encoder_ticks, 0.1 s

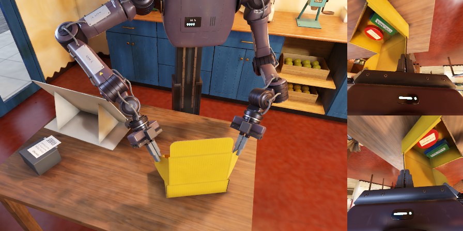R joints 35 66 -63 106 -32 -14 64, 508 -209 193, 47 40 -79, -67 74 -2, 2. L joints 6 18 -14 101 -56 -48 33, 514 79 193, 44 -42 -79, 71 71 2, 2. Torso joints 892. Base. Camera 1071 -226 844, -77 10 -63, 12 99 1
2447,2799,1336,3253,1680,1889,2780,2,2115,2257,1887,3201,1413,1503,2429,2,892,0,0,2048

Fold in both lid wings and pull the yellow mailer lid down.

2405,2798,1337,3303,1744,1777,2858,0,2055,2260,1834,3259,1605,1444,2406,0,892,0,0,2048
